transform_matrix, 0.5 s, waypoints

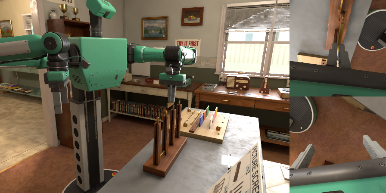R 437 -412 320, 0 0 -100, 82 -58 0, 110. L 591 30 282, 0 -1 -100, -96 -28 0, 5. Base. Camera 1106 -704 527, -66 71 -25, 73 68 1
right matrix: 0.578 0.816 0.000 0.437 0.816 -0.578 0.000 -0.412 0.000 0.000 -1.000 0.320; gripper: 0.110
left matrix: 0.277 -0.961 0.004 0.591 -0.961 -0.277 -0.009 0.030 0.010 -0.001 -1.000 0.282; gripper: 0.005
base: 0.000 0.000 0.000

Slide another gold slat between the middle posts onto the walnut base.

left matrix: 0.286 -0.958 -0.005 0.592 -0.958 -0.285 -0.012 0.028 0.010 0.008 -1.000 0.170; gripper: 0.000
